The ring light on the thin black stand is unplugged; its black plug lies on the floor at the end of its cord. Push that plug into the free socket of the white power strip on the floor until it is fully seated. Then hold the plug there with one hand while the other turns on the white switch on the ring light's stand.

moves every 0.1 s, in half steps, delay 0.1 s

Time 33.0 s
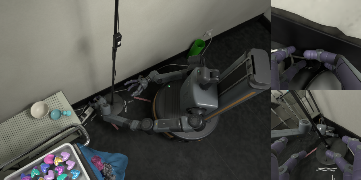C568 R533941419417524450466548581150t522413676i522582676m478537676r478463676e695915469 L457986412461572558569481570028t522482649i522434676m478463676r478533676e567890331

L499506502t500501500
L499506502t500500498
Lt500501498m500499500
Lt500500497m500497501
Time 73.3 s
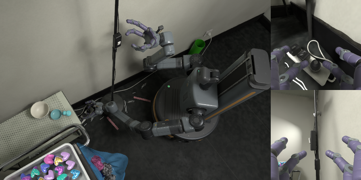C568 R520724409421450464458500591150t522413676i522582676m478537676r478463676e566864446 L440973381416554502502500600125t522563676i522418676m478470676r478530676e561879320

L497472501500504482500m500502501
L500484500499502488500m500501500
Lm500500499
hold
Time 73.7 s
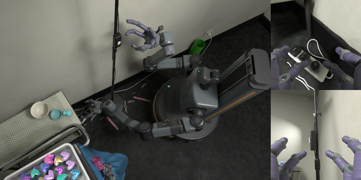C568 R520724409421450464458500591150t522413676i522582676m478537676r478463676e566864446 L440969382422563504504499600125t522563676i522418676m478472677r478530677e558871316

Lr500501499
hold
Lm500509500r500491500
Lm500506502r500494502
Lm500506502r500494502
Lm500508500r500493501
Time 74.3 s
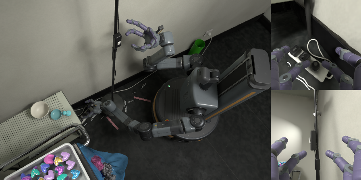C568 R520724409421450464458500591150t522413676i522582676m478537676r478463676e566864446 L440969381422563504504499600125t522563676i522418676m478476677r478525677e558871316

Lm500510499r500491500
Lm500511498r500490499
Lr500490498
hold
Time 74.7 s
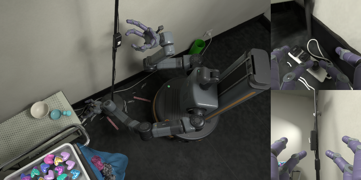C568 R520724409421450464458500591150t522413676i522582676m478537676r478463676e566864446 L440969381422563504504499600125t522563676i522418676m478486677r478517677e558871316

hold
hold
L498502499
L498506499
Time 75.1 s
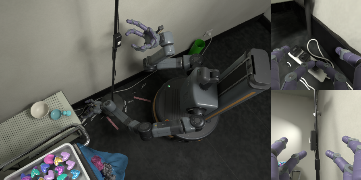C568 R520724409421450464458500591150t522413676i522582676m478537676r478463676e566864446 L440969381422563504504499600125t522563676i522418676m478490676r478510676e558871316

L498508499
hold
L499502502
hold
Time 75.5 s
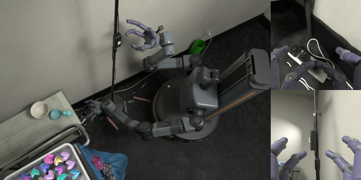C568 R520724409421450464458500591150t522413676i522582676m478537676r478463676e566864446 L439970381422563504504499600125t522563676i522418676m478490676r478510676e558871317

L500500500
hold
L500500500
L502506501
L503510499
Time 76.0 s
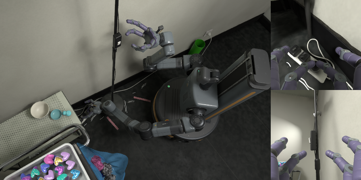C568 R520724409421450464458500591150t522413676i522582676m478537676r478463676e566864446 L439970381422563504504499600125t522563676i522418676m478490676r478510676e558872318

L504514500
L504516500m500501500r500499500
L504516500m500502500r500498500
L504514500m500504499r500496500
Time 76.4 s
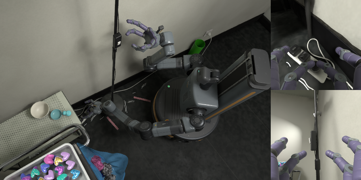C568 R521724409421450464458500591150t522413676i522582676m478537676r478463676e566864446 L439971381422562504504499600125t522563676i522418676m478489676r478511676e558873318

L504516500m500505499r500495499
L504518500m500507498r500494498
hold
hold
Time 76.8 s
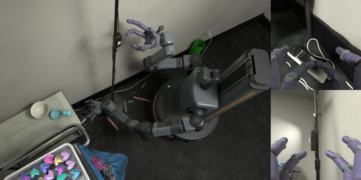C568 R521724409421450464458500591150t522413676i522582676m478537676r478463676e566864446 L439971381422562504504499600125t522563676i522418676m478489677r478511677e558873318

hold
L504522500
L504526500
L507528499m500502499r500499499
L509530500m500503498r500498498
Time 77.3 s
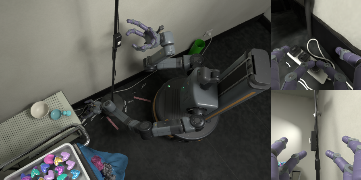C568 R521724409421450464458500591150t522413676i522582676m478537676r478463676e566864446 L439971381422562504504499600125t522563676i522418676m478489677r478511677e559873319

L509530500m500504498r500496498
L507526499m500506497r500494498
L505520498m500512496r500489497
L501518498m500513496r500488497
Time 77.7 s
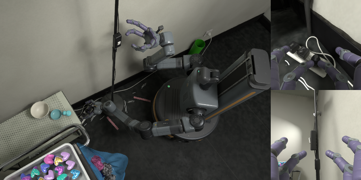C568 R521724409421450464458500591150t522413676i522582676m478537676r478463676e566864446 L440974381422563503504500600125t522563676i522418676m478489675r478511676e559875319

L502516501m500504500r500498500
L500498500500500500500m500499501r500501500
Lm500498501
Lm500498500
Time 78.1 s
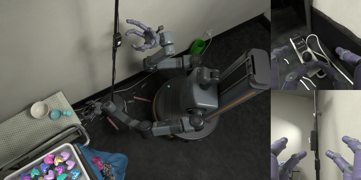C568 R520724409421450464458500591150t522413676i522582676m478537676r478463676e566864446 L440977382423563504504500600125t522563676i522418676m478492676r478510676e559876320

hold
L500500500m500499500
hold
hold
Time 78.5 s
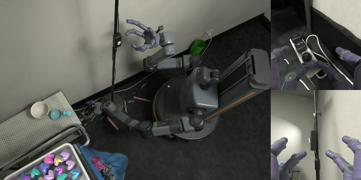C568 R520724409421450464458500591150t522413676i522582676m478537676r478463676e566864446 L440977381423563504504499600125t522563676i522418676m478491676r478510676e559876320

hold
hold
hold
hold
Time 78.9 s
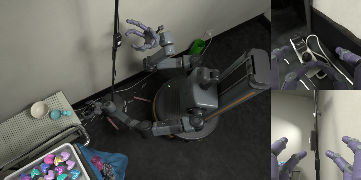C568 R520724409421450464458500591150t522413676i522582676m478537676r478463676e566864446 L440977381423563504504499600125t522563676i522418676m478491676r478510676e559876320

hold
L500492500
L502482501
L502468501
L502462501
L494464495
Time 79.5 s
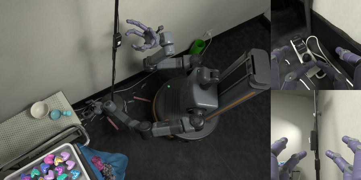C568 R520724409421450464458500591150t522413676i522582676m478537676r478463676e566864446 L441973382423563504504499600125t522563676i522418676m478491676r478510676e559873318

L485476490499500502500
L473488482
L466496479500500504500
L465500476
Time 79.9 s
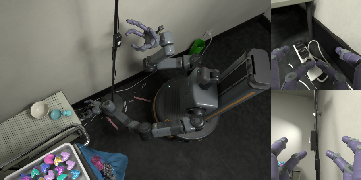C568 R520724409421450464458500591150t522413676i522582676m478537676r478463676e566864446 L437967380422563503504500600125t522563676i522418676m478491676r478510676e558870316

L468502478501500503500
L477498484
L486500491499500502500
hold
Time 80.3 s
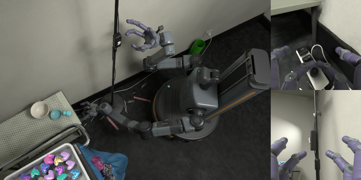C568 R520724409421450464458500591150t522413676i522582676m478537676r478463676e566864446 L430967375421561503504500600125t522563676i522418676m478491676r478510676e558872319

hold
hold
Lm500493500r500507500
Lm500493499r500507499
Lm500493499r500507499
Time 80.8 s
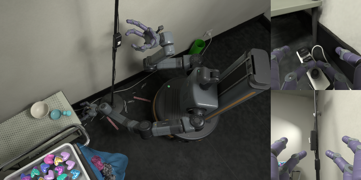C568 R520724409421450464458500591150t522413676i522582676m478537676r478463676e566864446 L430967375420560503504500600125t522563676i522418676m478487676r478513676e558873319

Lm500492500r500508500
Lm500491501r500509501
Lm500490501r500510501
Lm500490501r500510501
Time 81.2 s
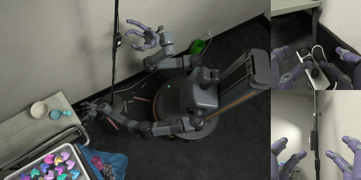C568 R520724409421450464458500591150t522413676i522582676m478537676r478463676e566864446 L430967375420560503504500600125t522563676i522418676m478478676r478522675e558873319

Lm500491500r500509500
Lr500506500
hold
hold
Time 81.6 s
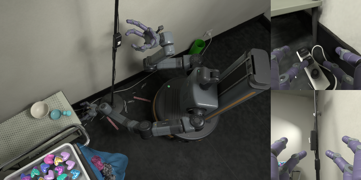C568 R520724409421450464458500591150t522413676i522582676m478537676r478463676e566864446 L430967375420560503504500600125t522563676i522418676m478468676r478532676e558873319

hold
L505502498501500503500
L512508497501500507500
L522514500500500509500
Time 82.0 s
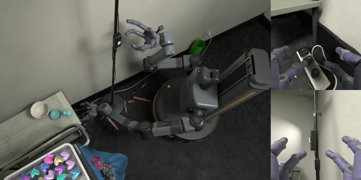C568 R520724409421450464458500591150t522413676i522582676m478537676r478463676e566864446 L430968374419559503504500600125t522563676i522418676m478467676r478533676e558873318

L526518501501500512500
L521526499500500509500
L514534498499502506500
L506532501
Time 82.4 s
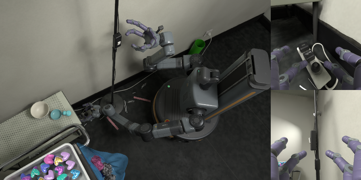C568 R520724409421450464458500591150t522413676i522582676m478537676r478463676e566864446 L435972374416554503504500600125t522563676i522418676m478467676r478533676e561877316

L501530498
L500522500
L500512500
hold
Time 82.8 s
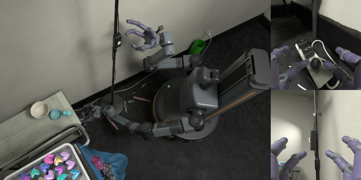C568 R520724409421450464458500591150t522413676i522582676m478537676r478463676e566864446 L435978374415553504505500600125t522563676i522418676m478467676r478533676e563882319

L500502500
hold
hold
Lm500509500r500491500
hold
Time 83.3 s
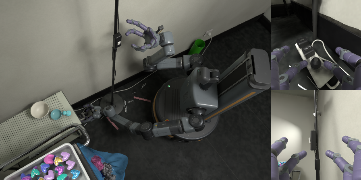C568 R520724409421450464458500591150t522413676i522582676m478537676r478463676e566864446 L435979374415553504505500600125t522563676i522418676m478468676r478533676e563883320

Lm500509500r500491500
Lm500505500r500495500
Lm500506500r500493500
Lm500509499r500490499
Lm500511499r500489498
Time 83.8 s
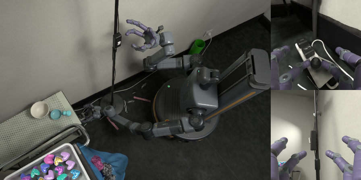C568 R520724409421450464458500591150t522413676i522582676m478537676r478463676e566864446 L436979374415553504505500600125t522563676i522418676m478475677r478524677e563883319

Lm500512497r500486496
Lm500514495
hold
L500500500
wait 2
L500498500
L500494500
L500490500
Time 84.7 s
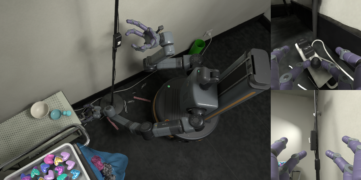C568 R520724409421450464458500591150t522413676i522582676m478537676r478463676e566864446 L435978374415553504505500600125t522563676i522418676m478476677r478524677e563882319

L498488499
hold
L500496500
hold
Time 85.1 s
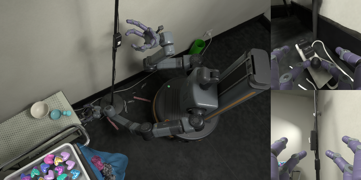C568 R520724409421450464458500591150t522413676i522582676m478537676r478463676e566864446 L435977374415553504505500600125t522563676i522418676m478476677r478524677e562881318

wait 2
L500500500
L500504500
L500508500
L500508500
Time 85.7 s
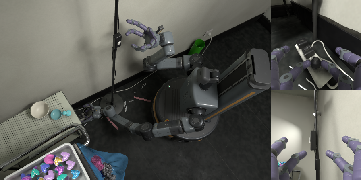C568 R520724409421450464458500591150t522413676i522582676m478537676r478463676e566864446 L435977374415553504505500600125t522563676i522418676m478476677r478524677e562882319

L500506500
L502504501500504500500
L502504501500512500500
L502504501500516500500
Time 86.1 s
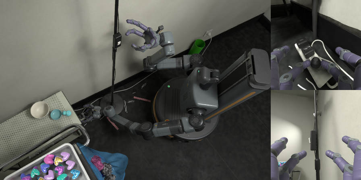C568 R520724409421450464458500591150t522413676i522582676m478537676r478463676e566864446 L435979374415553505506500600125t522563676i522418676m478476677r478524677e563883319

L502504501501518498500
L502504501501518498500
L502504501500512500500
L502504501500506500500
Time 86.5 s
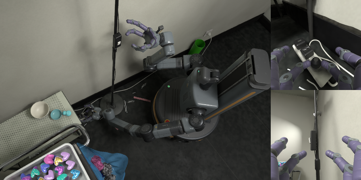C568 R520724409421450464458500591150t522413676i522582676m478537676r478463676e566864446 L435979374416553515517500598125t522563676i522418676m478477676r478525678e563882316

hold
hold
R496496498 L504502502500500500500
R493492497500498500500 L504498502500498500500
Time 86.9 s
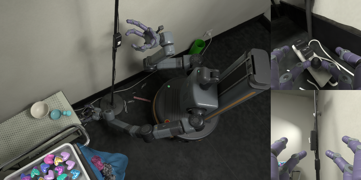C568 R520724409421450464458500591150t522413676i522582676m478537676r478463676e566864446 L435979374416553516519500598125t522563676i522418676m478477676r478525678e563882315

R488488492500494500500 L503496504500494500500
R485482490500494500500 L502494505500490500500
R483480489500494500500 L503494508500488500500
R483480489500492500500 L504496506500484500500
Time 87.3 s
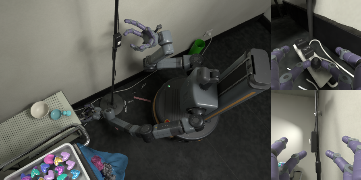C568 R518722408422450461456500590150t522413676i522582676m478537676r478463676e565861445 L436978375416553512514500599125t522563676i522418676m478477676r478525678e563882316

R483480489500492500500 L505498507500484500500
R484480488499494502500 L507500508498484499500
R486480489499494502500 L508500506498486499500
R486484493500494500500 L506504505500490500500
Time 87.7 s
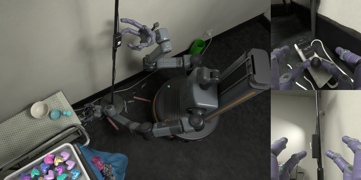C568 R513717405425450457450500587150t522413676i522582676m478537676r478463676e564856444 L437978376415553501501500600125t522563676i522418676m478477677r478524678e562882321

R491488496500496500500 L503504504499494502500
R493494497 L501504503500496500500
R496496498500498500500
hold
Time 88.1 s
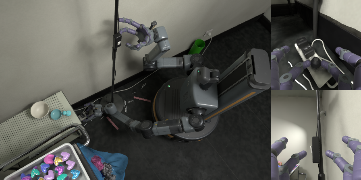C568 R511715403426450455448500585150t522413676i522582676m478537676r478463676e564855444 L438979377415553498497500600125t522563676i522418676m478477677r478524677e563883322

hold
L500504500
hold
R498500499
R495498497
R490494493
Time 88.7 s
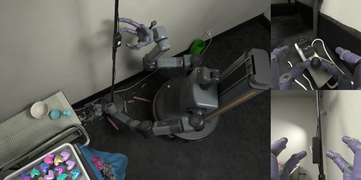C568 R511714403426450454447500585150t522413676i522582676m478537676r478463676e564854444 L438979377415553498497500600125t522563676i522418676m478476677r478524677e563883323

R484488488
R477484484
R474484485
R477486487
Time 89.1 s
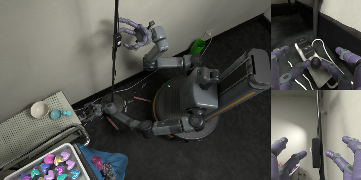C568 R508712401426450454447500585150t522413676i522582676m478537676r478463676e564852443 L438979377415553498497500600125t522563676i522418676m478476677r478524677e563883323

R485490490
R490494493
R495498497
hold
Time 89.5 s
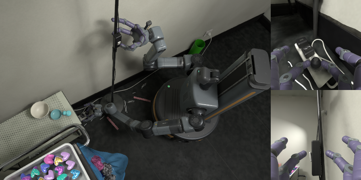C568 R504710399426450454447500585150t522413676i522582676m478537676r478463676e564849441 L438979377415553498497500600125t522563676i522418676m478476677r478524677e563883323

hold
Rm500494500r500506500
R500500500498500499500
hold
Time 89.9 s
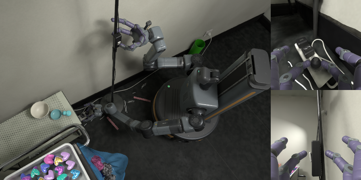C568 R504709399426450455447500585150t522413676i522582676m478533676r478467676e564849441 L438979377415553498497500600125t522563676i522418676m478476677r478524677e563883323

hold
Rm500497499
R498500499m500495498
Rm500494498
Rm500494498
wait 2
Rm500490500r500506500
Rm500492501
